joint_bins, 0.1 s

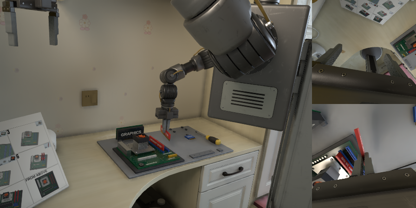R joints 68 53 -98 95 -65 -15 -3, 454 -398 854, 0 0 -100, -73 -68 0, 6. L joints 138 25 -133 84 -78 44 137, 555 309 1307, 0 0 -100, 0 -100 0, 110. Torso joints 851. Base. Camera 9 787 1351, 38 -88 -27, -91 -41 7

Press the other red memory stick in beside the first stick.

126 122 127 130 128 125 124 0 128 128 128 128 128 128 128 255 128 128 128 128
